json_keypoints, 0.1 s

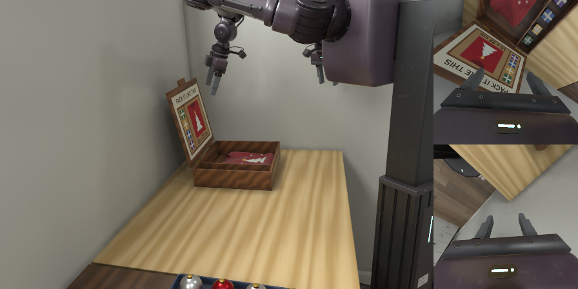R 390 -171 342, 2 -22 -98, 100 9 0, 56. L 551 274 367, 26 24 -93, -93 31 -19, 96. Base. Camera -635 876 604, 84 -43 -33, -48 -88 -8
{"right": {"points": [387.4, -144.2, 458.8, 352.0, -173.9, 341.8, 427.7, -167.2, 341.8]}, "left": {"points": [519.6, 245.2, 479.7, 497.1, 291.5, 356.7, 605.5, 255.8, 378.3]}, "base": [0.0, 0.0, 0.000]}

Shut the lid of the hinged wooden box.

{"right": {"points": [387.7, -143.9, 458.8, 352.3, -173.6, 341.7, 428.0, -166.9, 341.7]}, "left": {"points": [534.2, 244.6, 490.4, 517.1, 300.0, 370.4, 621.7, 253.8, 390.3]}}
